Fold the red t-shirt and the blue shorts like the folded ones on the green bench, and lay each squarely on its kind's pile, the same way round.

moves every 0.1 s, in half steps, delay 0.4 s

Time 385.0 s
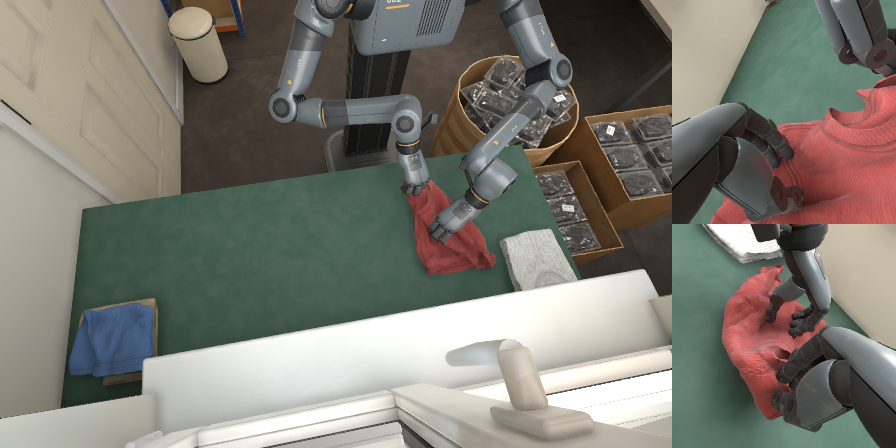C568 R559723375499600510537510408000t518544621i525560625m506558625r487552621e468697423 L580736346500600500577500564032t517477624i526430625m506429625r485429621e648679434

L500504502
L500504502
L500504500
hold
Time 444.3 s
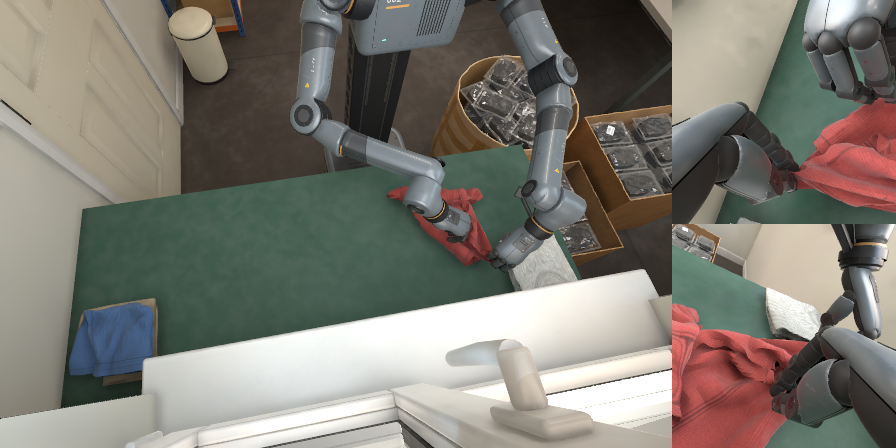C568 R583725338512599502594490467000t515542623i524552625m506552625r487552621e485682400 L611726320500600500569500572000t515462624i524449625m506453625r487452621e642668423

R478498484500510502500 L500500500500494500500
R477500486500510502500 L500502500500494500500
R477500486500512502500 L498502498498492500500
R477500486502512502500 L498502498498492500500
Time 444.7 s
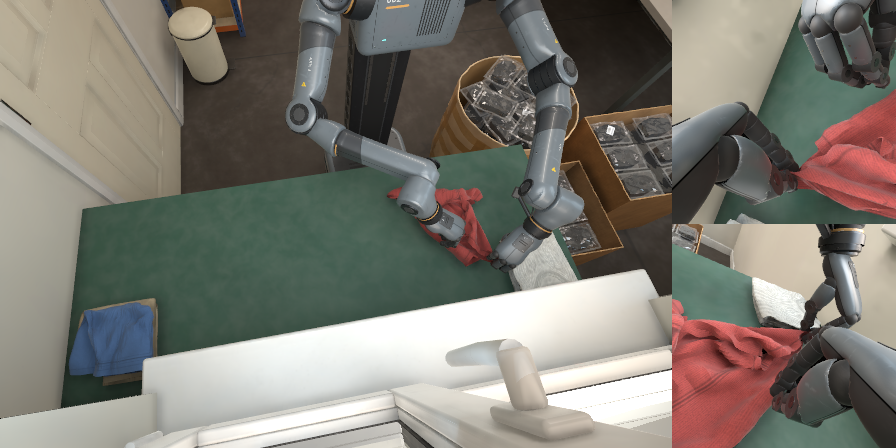C568 R578724335510599502591491459000t516542623i524553625m506552625r487552621e483681401 L611727319500600500565500576000t515462624i524449625m506453625r487452621e642668423

R477500486502510504500 L500502500500492500500
R478500484500510504500m500498500 L500500500500492502500
R480500484500512502500 L498500500498494500500e508496503
R478502484500512502500 L498502500498494500500
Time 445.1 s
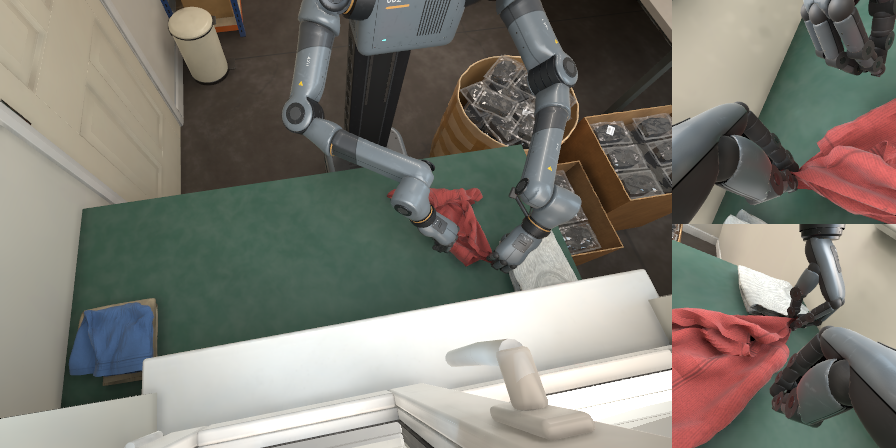C568 R573724331509600502587493451000t516542623i524553625m506552625r487552621e481681401 L611727319500600499561500579000t515462624i524449625m506453625r487452621e643669424

R478502484500510504500 L500502498500492500500
R479502486500510504500 L500502500500492502500
R483502488500508502500
R489502493500506502500 L500500500500496500500
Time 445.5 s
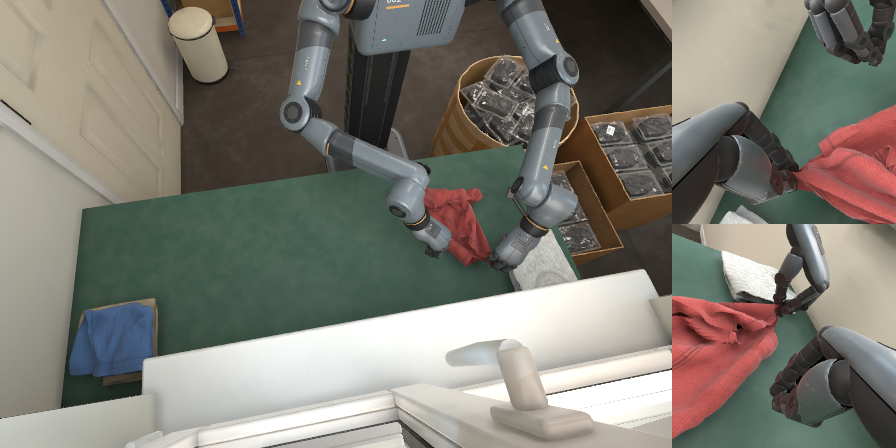C568 R568724328507600501583495444000t516542623i524553625m506551625r487552621e479681401 L610727319500600499557501582000t515462624i524449625m506453625r487452621e644669425

R494502497
hold
R500500500
hold
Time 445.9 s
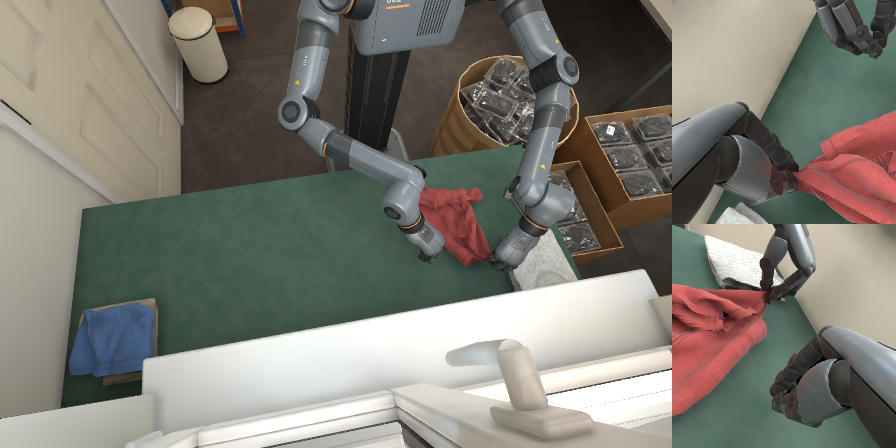C568 R564725325505600501579497439000t516542623i524553625m506551625r487552621e479681402 L611728319499600499553502585000t515462624i524449625m506453625r487452621e644670425

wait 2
R502500500 L504500500 B500500499
R504500502 L506500503 B500500497
R508500503 L508500505500498500500 B501500494
R510500503500498500500 L508500505 B501500491
R512498503 L511500507500498500500 B501500488
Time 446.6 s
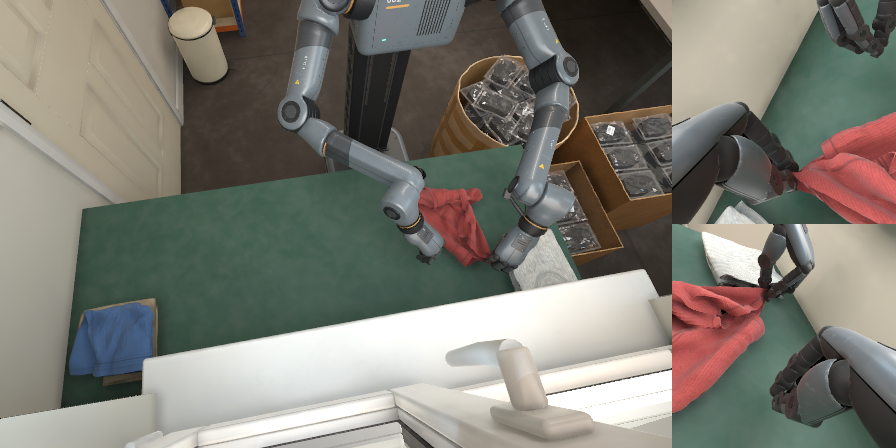C568 R564725325505600501579497439000t516542623i524553625m506551625r487552621e479681402 L611728319499600499553502585000t515462624i524449625m506453625r487452621e644670425

R516500504500496500500 L517500510500496500500 B501500486
R521500506 L523500512500496500500 B502500484
R527500507500496500500 L531500515500496500500 B502500482
R534500505500494500500 L537500516500494500500 B502500480
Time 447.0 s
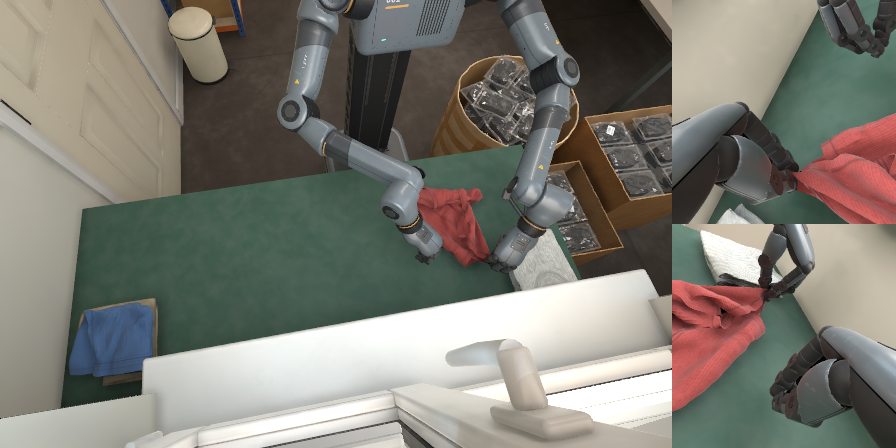C568 R562725325505600501578497437000t516542623i524553625m506551625r487552621e478681403 L609728318499600499554502584000t515462624i524449625m506453625r487452621e645670424

R539500508500492500500 L540500518500492500500 B502500479
R543498508500492498500 L544500521500492500500 B502500478
R545498509500492500500 L548500521500492500500 B502500478
R547500509500492500500 L550498521500492500500 B502500478
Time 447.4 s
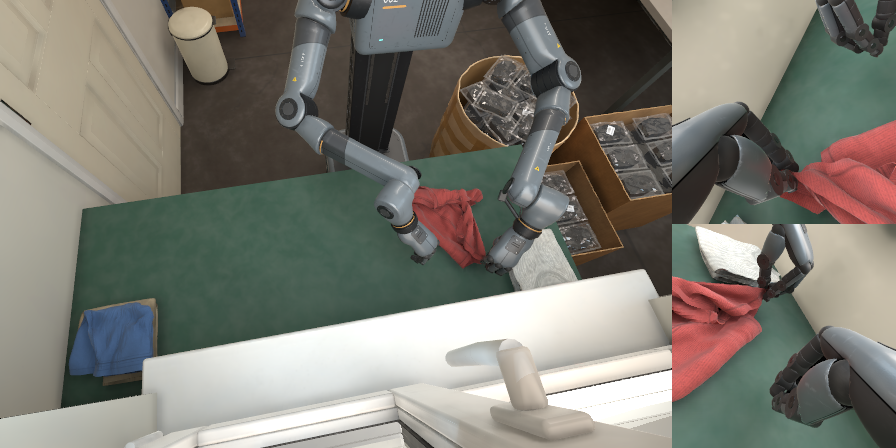C568 R559725325505600501577497436000t516542623i524553625m506551625r487552621e477681404 L606728317499600499555502583000t515462624i524449625m506453625r487452621e646671422

R550500507500492500500 L552498523500492500500 B502500478
R549500509500490500500 L552500523500492500500 B502500477
R547498509500490500500 L550500521500490500500 B502500478
R547498509500492500500 L550500521502490500500 B502500480
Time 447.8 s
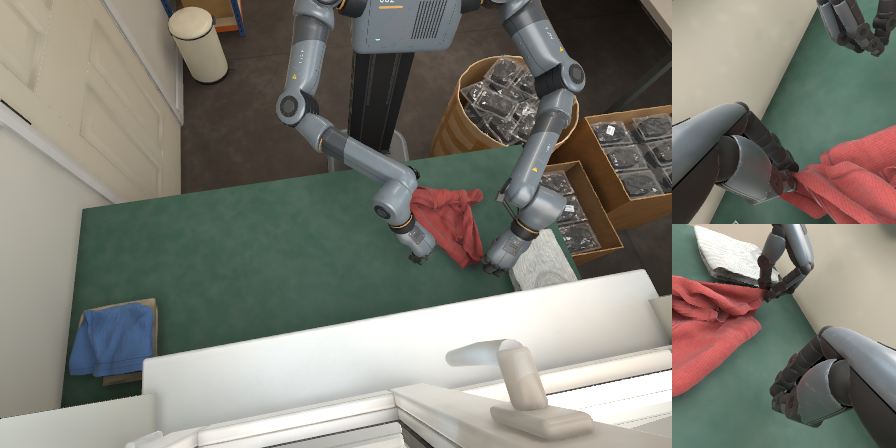C568 R559725325505600501577497436000t516542623i524553625m506551625r487552621e478680406 L605728317499600498556502583000t515462624i524449625m506453625r487452621e649671421

R547500509498492500500 L550500523502492500500 B502500482
R546500507498492500500 L548500521500492500500 B502500483
R542500506500492500500 L544500519500492500500e528488525 B501500485
R536498506500494500500 L537500516500494500500e524486521 B501500487
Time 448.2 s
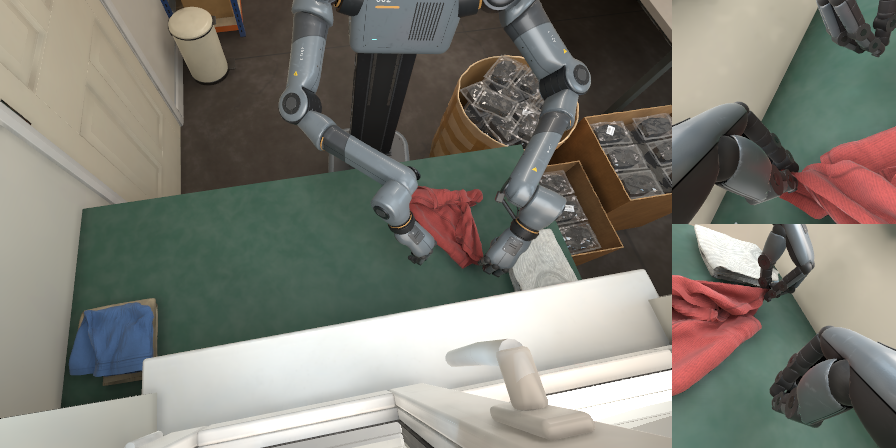C568 R558725325505600502577497436000t516542623i524553625m506551625r487552621e480679407 L605728317499600499555502583000t515462624i524449625m506453625r487452621e651670420

R534498505500494500500 L533500515500494500500 B501500490
R528500503500496500500 L529500513 B501500493
R524500502500496498500 L525500509500496500500 B500500496
R518500502 L520498506
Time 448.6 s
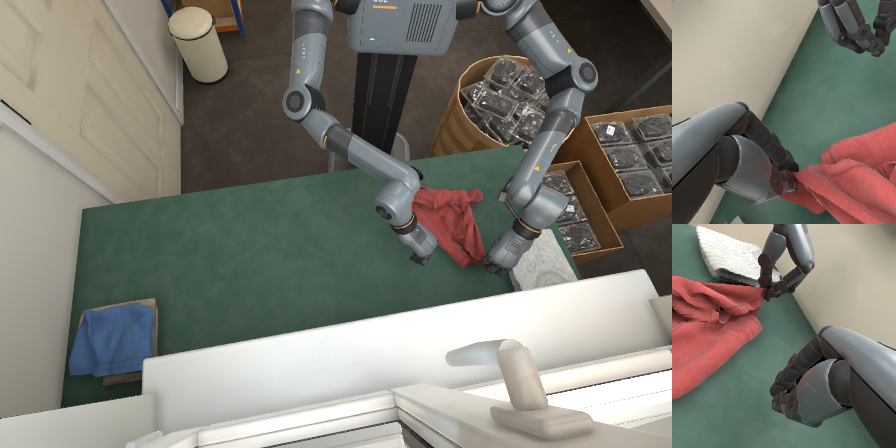C568 R560725325505600501577497437000t516542623i524553625m506551625r487552621e482678408 L607728317499600499554502584000t515462624i524449625m506453625r487452621e654668420

R514498503500498500500 L516498506500498500500
R510498503 L512500505
R506500501500498500500 L508502503500498500500
hold
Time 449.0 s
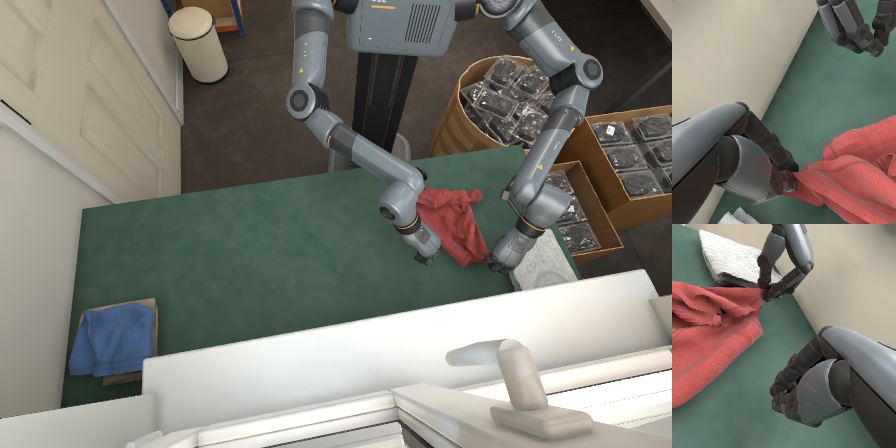C568 R563725325505600501578497438000t516542623i524553625m506551625r487552621e485678408 L609728318499600498553502585000t515462624i524449625m506453625r487452621e656667421

hold
L498498500
hold
hold
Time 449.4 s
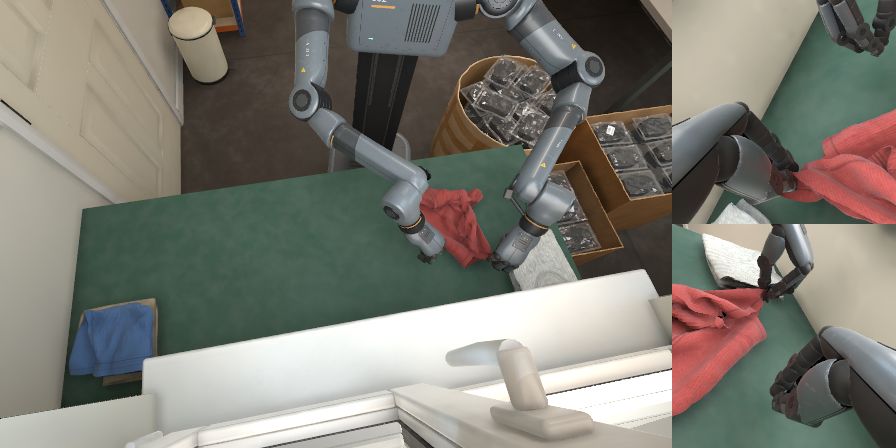C568 R565725325505600501579497439000t516542623i524553625m506551625r487552621e486677408 L611728319499600498552502585000t515462624i524449625m506453625r487452621e657667422

hold
R505494515t500500499i500501500m500501500r500502501 L500500500500502500500
R511488531t500488501i501512501m500509500r499513502 L498500500500504500500
R516486546500500502500t500474501i502522502m500527502r498524501 L498498500500508500500
R521484554t500472501i503527500m500528500r498526500 L498498500500510500500
R524484557500500502500m500519499r498517499 L498498500500508500500
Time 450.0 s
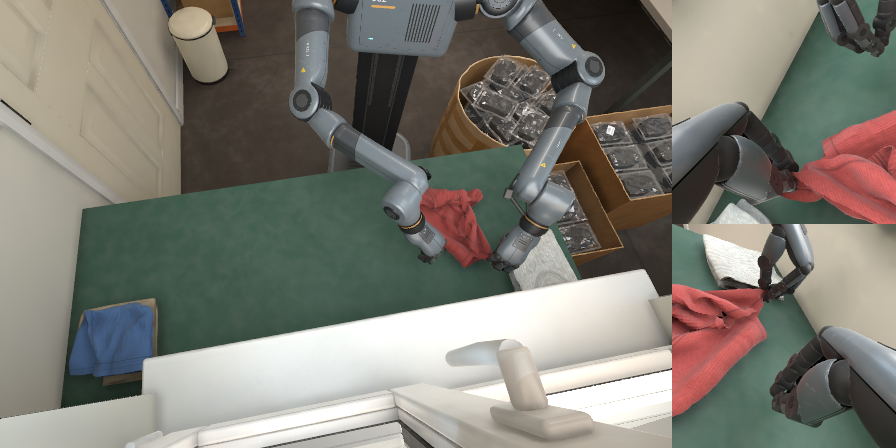C568 R565725326505600501579497439000t516542623i524553625m506551625r487552621e485678408 L611728319499600498552502585000t515462624i524449625m506453625r487452621e657667422

R527484555500498504500t501491499i501509498m500508498r499508499 L498500500500508500500
R529488553i500502499 L500500500500510500500
R531488551500500502500 L500500500500510500500
R531492549500500502500 L498500500500508500500
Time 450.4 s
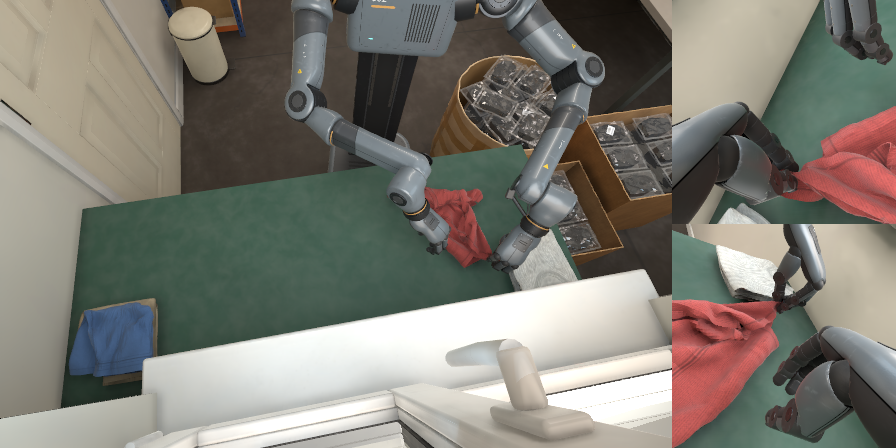C568 R569721336504600501579497439043t516517624i526576626m506577626r485577622e482682411 L611728319499600499557502582000t515462624i524449625m506453625r487452621e657666421

R531492547 L498498500500510500500
R534494546500498502500 L500498500500510500500
R536496542 L500500500500508500500
R538498540500500502500 L500500500500508500500
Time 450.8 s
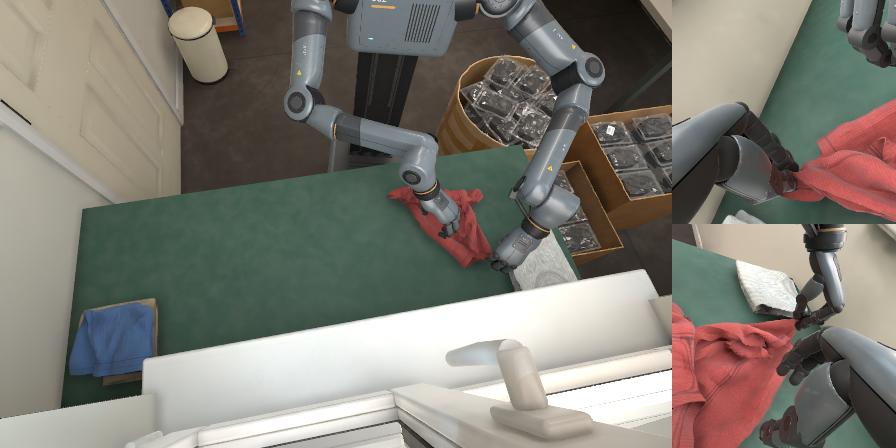C568 R575718347502600500579499439052t517512623i527581625m506581625r484581621e482684413 L611728319499600499563502578000t515462624i524449625m506453625r487452621e656666420

R540500538e517492492 L500500500500508500500
R545502537e516480483 L500500500500506500500
R549504537e525488490 L500500500500504498500
R555506538500502500500e538500500 L498500500500504500500
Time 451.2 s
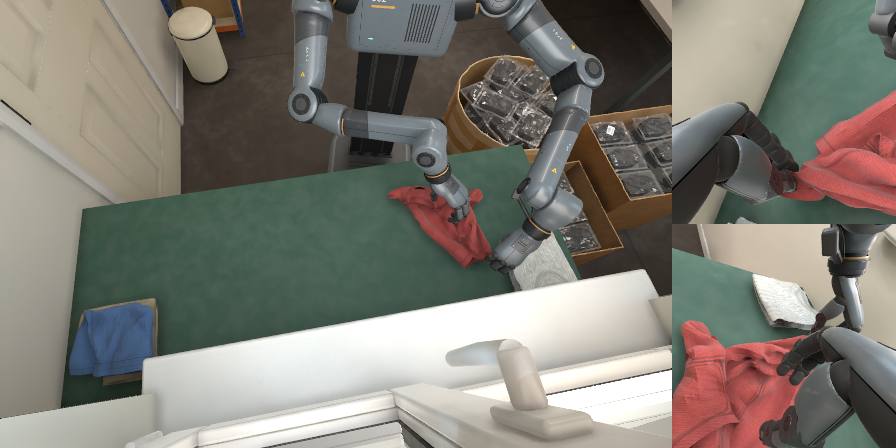C568 R583717357501600500580499440052t517512623i527581625m506581625r484581621e486686414 L611728319499600499568502573000t515462624i524449625m506453625r487452621e655666419

R557508536 L500500500500504500500
R555512532 L500498500500504500500
R552512527 L500500500500504500500
R546514523 L500500500500504500500
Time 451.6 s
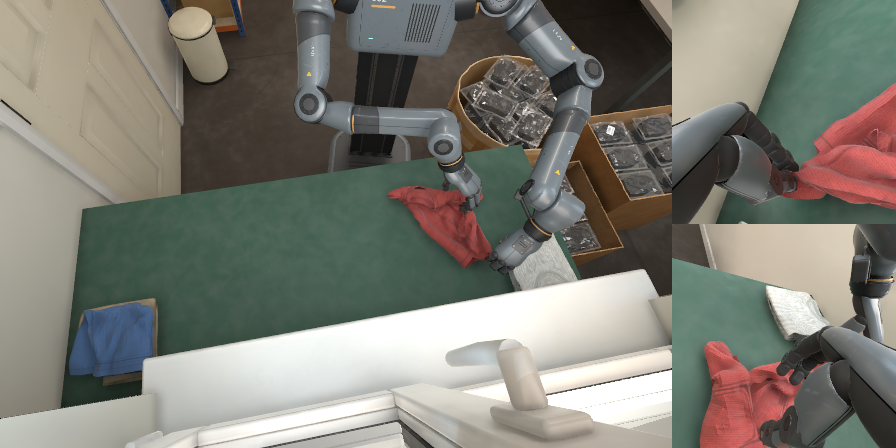C568 R593718365500600500580500440052t517512623i527581625m506581625r484581621e491684412 L611728319499600499571502570000t515462624i524449625m506453625r487452621e655666419

R538518518500502500500 L500500500500504500500
R531532513e522496500
R523542508e513488491
R514540503e505484488 L500498500
